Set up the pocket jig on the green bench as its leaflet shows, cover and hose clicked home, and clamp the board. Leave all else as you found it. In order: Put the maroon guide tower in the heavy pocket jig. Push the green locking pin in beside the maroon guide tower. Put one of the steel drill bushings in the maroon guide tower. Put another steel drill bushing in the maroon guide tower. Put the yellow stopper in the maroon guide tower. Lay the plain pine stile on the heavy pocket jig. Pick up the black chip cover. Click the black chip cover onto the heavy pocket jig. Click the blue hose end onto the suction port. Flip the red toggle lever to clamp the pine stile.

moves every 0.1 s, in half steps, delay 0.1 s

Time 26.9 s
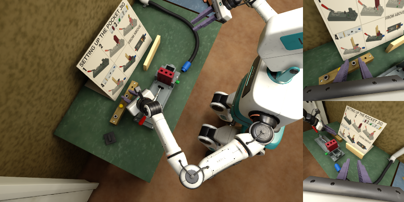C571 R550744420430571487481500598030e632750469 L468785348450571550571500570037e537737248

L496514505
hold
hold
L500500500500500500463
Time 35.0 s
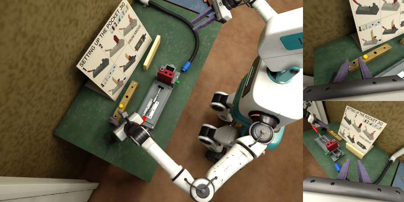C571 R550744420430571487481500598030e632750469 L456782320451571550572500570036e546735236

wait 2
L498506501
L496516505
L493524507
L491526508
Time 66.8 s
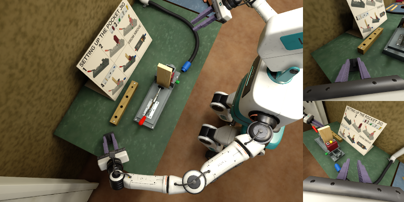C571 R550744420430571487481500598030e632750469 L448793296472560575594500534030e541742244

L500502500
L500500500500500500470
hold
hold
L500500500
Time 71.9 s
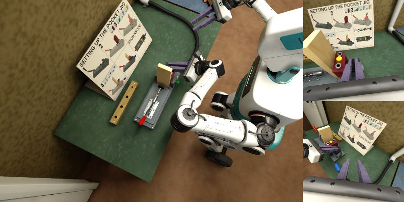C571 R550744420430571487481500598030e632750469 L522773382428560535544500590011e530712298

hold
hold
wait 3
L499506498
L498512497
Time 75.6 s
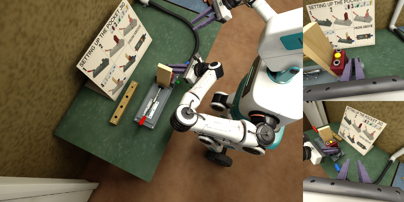C571 R550744420430571487481500598030e632750469 L521777381428560534543500590011e530715299

hold
hold
hold
hold
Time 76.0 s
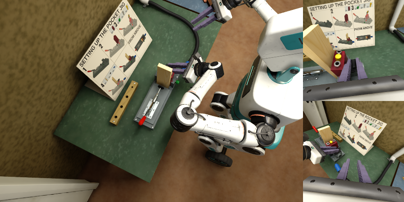C571 R550744420430571487481500598030e632750469 L521776382427559535543500590019e530714299

hold
hold
hold
R499514494500498500525 L508486497
R499526487500496500500 L515468493e505478497
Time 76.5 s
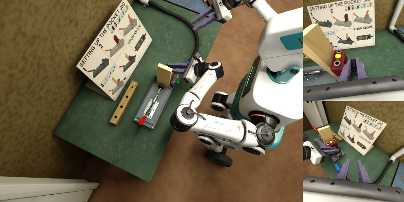C571 R550744420430571487481500598030e632750469 L521776381427559535543500590019e530714299

R500536481500490500500 L518440491e510460489
R498540478500482500500 L519414493499500498500e514448484
R498542475500478500500 L516398495e517444478
R500544474500474500500 L507392493499498498500e517446475
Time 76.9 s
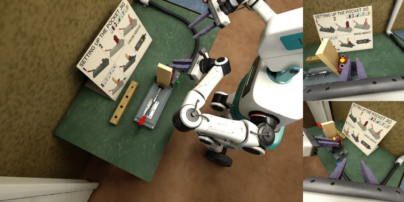C571 R550752416432571480471500596055e634755469 L525761380428560535543500590019e532707297

R500544474500474500500 L498392489498498497500e518452468
R498544475500474500500 L491394486498500497500e518456461
R498544475500474500500 L479400473
R500544474500474500500 L467410459499500498500
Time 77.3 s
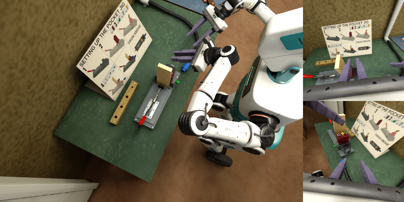C571 R550762410438571467453500588055e639761467 L525738377429562534543500590019e536696290

R500544474500474500500 L455430439500500496500
R501546476500474500500 L447452422
R500546477500474500500 L443478413499500498500
R501544476500474500500 L444498407496500498500
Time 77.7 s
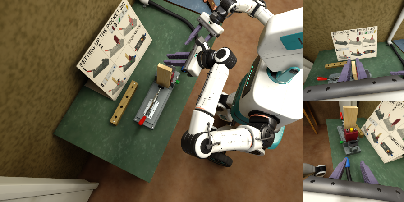C571 R550772405445571455436500577055e641766466 L515724363431564534543499590019e538695273

R500544477500474500500 L446514406498498497500e517542402
R501544476502476499500 L448524405498498497500e524546402
R500544477502478499500 L450534406e530552408
R499542479500482500500 L453540407498500497500
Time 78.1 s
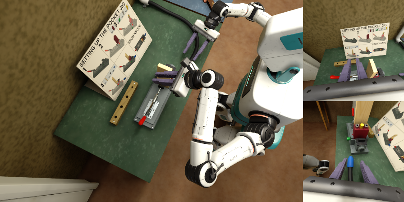C571 R550780400454571446424500565055e640770463 L504727345432566533543500590019e541704251

R499534484500490500500 L457546409498500497500
R498524489500496500500 L458548411498500497500
R497512495500498500500 L459554412498498497500
L459558415498498497500
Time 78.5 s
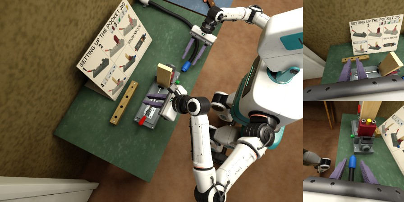C571 R550788396459571442418500558055e640773461 L494738322434568532543500590019e550717233

L461562418498500497500
L462564420
L464572424499500498500
L465574430498498497500
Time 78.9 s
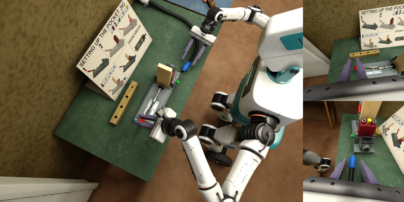C571 R550788396459571442418500558055e639774461 L485752304435570531543500590019e562727222

R500502500 L471570443
L477564460
L487548475500500500500
L493530488
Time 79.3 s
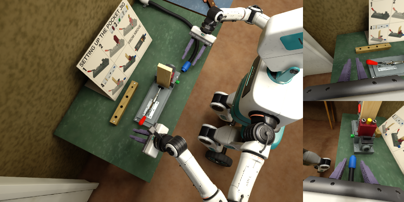C571 R550788396459571442418500558055e639774461 L480765294436571530543500590019e570731217

L497514495
hold
L500500500
hold
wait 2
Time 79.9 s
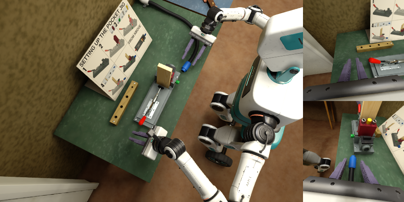C571 R550788396459571442418500558055e639774461 L479769292436571530543500590019e571731216

R500512496
R497526492
R494534487
R491536486
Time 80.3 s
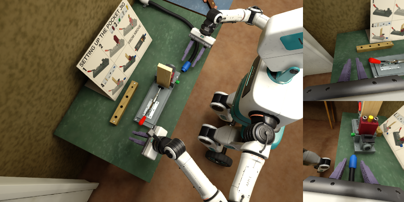C571 R549792395459571442418500558055e640775460 L479769292436571530543500590019e571731216

R494530490
R494522494
R496512498
R499504498
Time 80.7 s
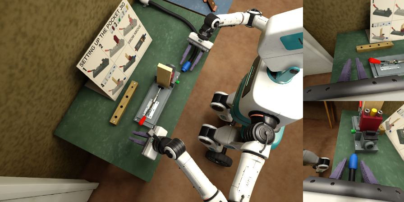C571 R548797393459571442418500558055e640778458 L479769292436571530543500590019e571731216

hold
R500500500500500500460
R500500500500500500460
R500500500500500500460
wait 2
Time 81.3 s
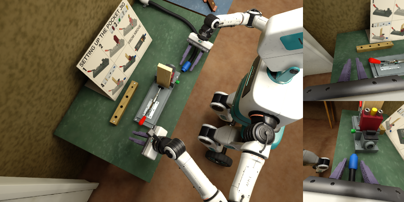C571 R548798393459571442418500558048e640778458 L479769292436571530543500590019e571731216

R500500500500500500464
hold
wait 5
R498486501
R494474506500498500500
